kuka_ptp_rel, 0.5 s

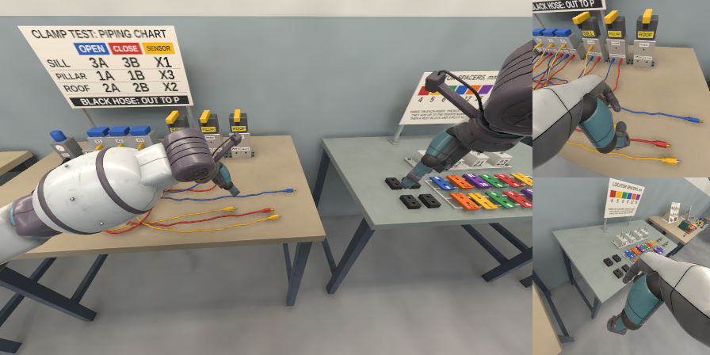R joints 126 83 -81 139 68 -104 114, 540 -392 258, 14 17 -98, 50 -86 -7, 60, tips 22 3 153, 21 113 154, 9 54 92. L joints 92 45 -65 127 44 -94 111, 671 76 118, 8 -41 -91, -84 -52 16, 13, tips 24 -35 133, 26 -82 135, 9 -54 93. Torso joints 420. Base. Head -4 40. Camera 226 -6 532, 76 -5 -64, -7 -100 0

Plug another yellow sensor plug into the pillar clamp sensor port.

R: PTP_REL {A1 0.08, A2 -0.04, A3 0.06, A4 0.01, A5 0.07, A6 -0.09, A7 0.02}
R: GRIP(60.7)
L: PTP_REL {A1 -1.41, A2 -4.37, A3 -8.94, A4 2.45, A5 -12.14, A6 6.61, A7 -8.42}
L: GRIP(13.5)
